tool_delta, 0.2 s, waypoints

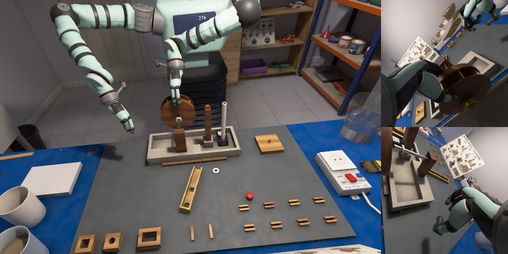R -269 500 577, 0 100 0, 63 0 -78, 21, tips 13 16 91, 14 62 91, 5 37 62. L -90 459 698, 1 100 -8, -8 8 99, 45, tips 13 -11 104, 19 -69 105, 3 -69 105. Base. Camera 650, -5 66 75, 100 7 0

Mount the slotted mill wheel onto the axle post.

R500500500500500500501t500500500m500500500 L500494499500500500485t503467490i499523495m500512498 B500500500
